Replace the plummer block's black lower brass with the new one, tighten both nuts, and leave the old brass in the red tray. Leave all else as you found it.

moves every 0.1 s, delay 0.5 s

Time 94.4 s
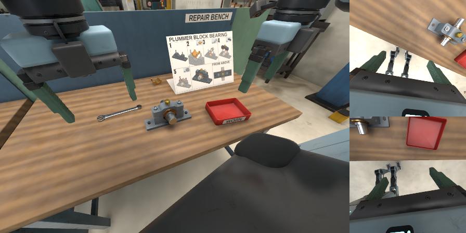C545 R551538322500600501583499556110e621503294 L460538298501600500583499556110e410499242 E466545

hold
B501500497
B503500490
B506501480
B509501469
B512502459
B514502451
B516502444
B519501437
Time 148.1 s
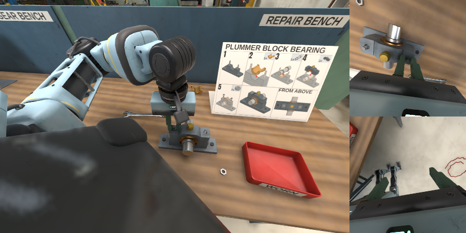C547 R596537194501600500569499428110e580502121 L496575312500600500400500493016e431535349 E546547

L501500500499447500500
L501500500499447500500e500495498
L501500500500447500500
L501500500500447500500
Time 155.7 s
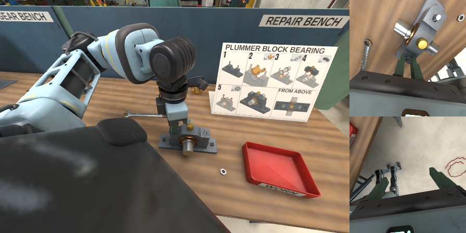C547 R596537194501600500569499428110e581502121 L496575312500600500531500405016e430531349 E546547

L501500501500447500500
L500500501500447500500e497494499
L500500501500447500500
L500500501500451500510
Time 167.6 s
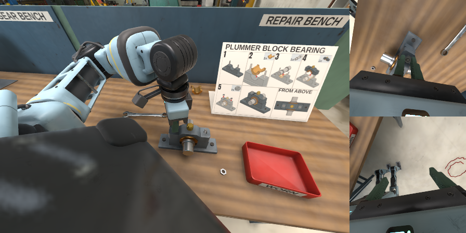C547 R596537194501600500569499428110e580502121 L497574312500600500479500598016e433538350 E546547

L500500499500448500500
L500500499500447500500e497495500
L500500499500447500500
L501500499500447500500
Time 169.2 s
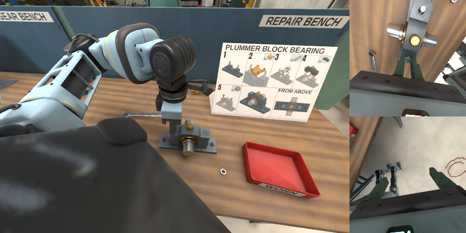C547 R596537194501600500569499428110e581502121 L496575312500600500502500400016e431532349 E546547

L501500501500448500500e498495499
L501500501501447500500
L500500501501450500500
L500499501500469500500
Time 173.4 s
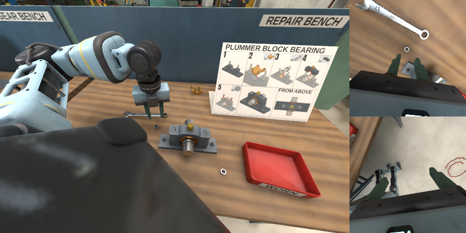C547 R596537194501600500569499428110e581502121 L479579330500600500599500513036e404535340 E546547

L528482482500545500500
L528483482500545500500
L528488482500545500500
L526495483500542500500
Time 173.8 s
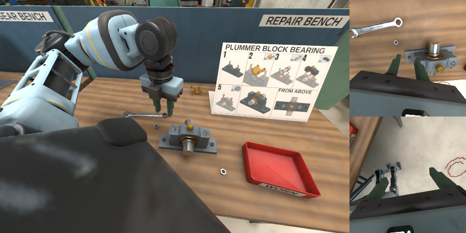C547 R596537194501600500569499428110e580502121 L489568323500600500586500449036e418529346 E546547

L516512489500528500500
L506527495500513500500e504511503
L500530499e498511502
L500524500
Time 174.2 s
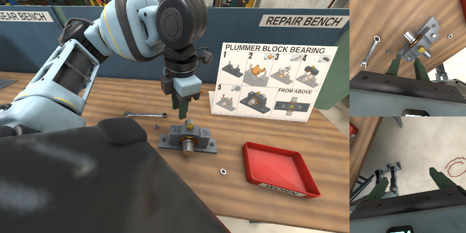C547 R596537194501600500569499428110e581502121 L502561315500600500533500406036e435524348 E546547

L500516500
L500510500499500500464
hold
hold
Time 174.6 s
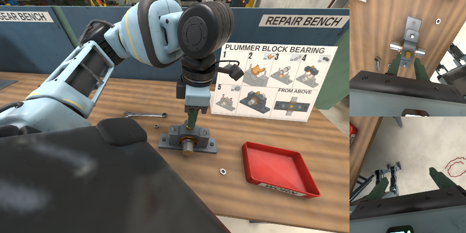C547 R596537194501600500569499428110e580502121 L509565310500600500490500401036e446526349 E546547

L500500501
hold
hold
L500493501
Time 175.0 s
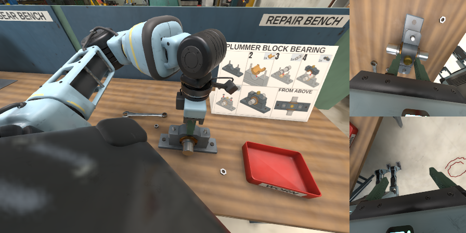C547 R596537194501600500569499428110e580502121 L509572310500600500489500401029e445529350 E546547

L500485501
L500477500
L500473500
L500469500501500499500
L501469500
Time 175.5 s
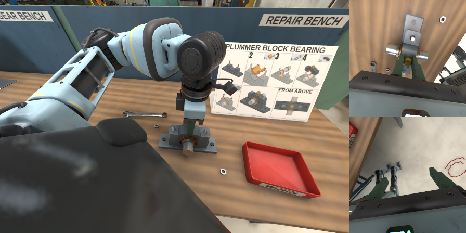C547 R596537194501600500569499428110e580502121 L509573310500600500489500401021e445529350 E546547

L501469500
L502469503e502485497
L506474517e498487497
L510482533e493488497
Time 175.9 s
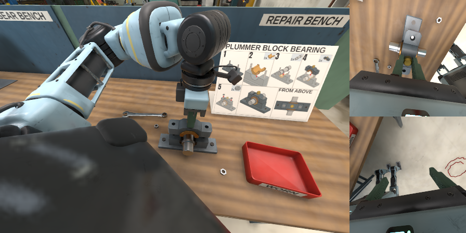C547 R596537194501600500569499428110e580502121 L509564310500600499489499401021e445526349 E546547

L512489544e493495499
L514493548e495495499
L514498548e499493498
L513503544e502500500
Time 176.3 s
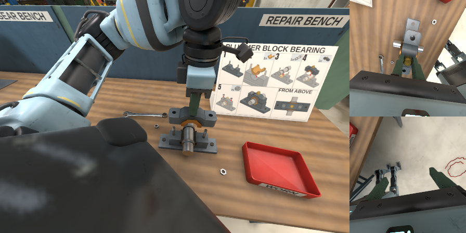C547 R596537194501600500569499428110e580502121 L510552312500600500489500401021e446521348 E546547

L509519528e500511503
L504538512e498516504
L501547502e495521505
L500546499e494519504
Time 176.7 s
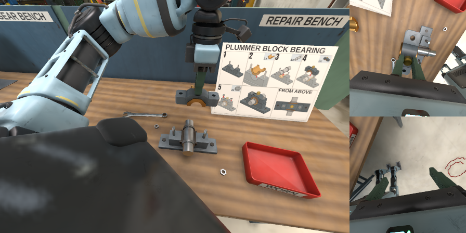C547 R596537194501600500569499428110e580502121 L515550331500600499489499401021e444518347 E546547

L499541498e495517503
L499535498e498517503
L500527498
L500521499
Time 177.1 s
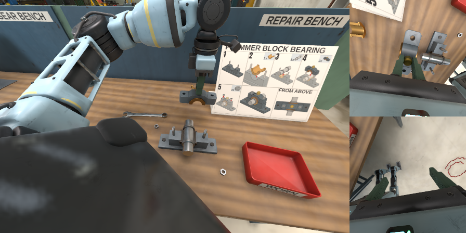C547 R596537194501600500569499428110e580502121 L518562342500600500489500401021e444522348 E546547

L500512499
L500509499500500500514
hold
hold
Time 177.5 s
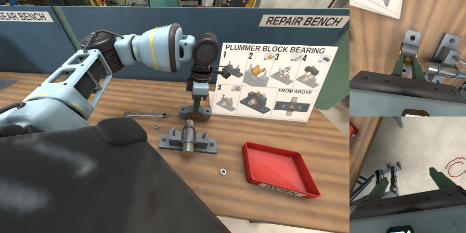C547 R596537194501600500569499428110e581502121 L518582342500600500490500401021e442531350 E546547

hold
hold
hold
hold
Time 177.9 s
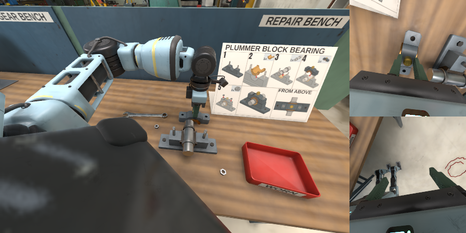C547 R596538194501600500569499428110e581502121 L519588342500600500490500401035e442534350 E546547

hold
L500491500
L500481500500499500509
L500472500500497500500
L499467497500491500500
L496470487500475500500
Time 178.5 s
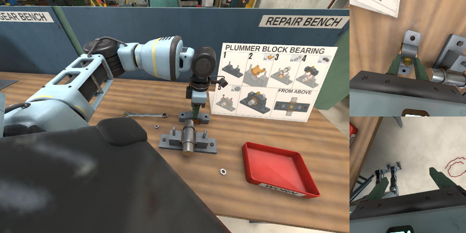C547 R596538194501600500569499428110e581502121 L519588342500600500490500401035e442535350 E546547

L493478476500461500500e498482497
L491486469500455500500e495482497
L489491466500454500500e497486497
L489494465499454500500e499488497
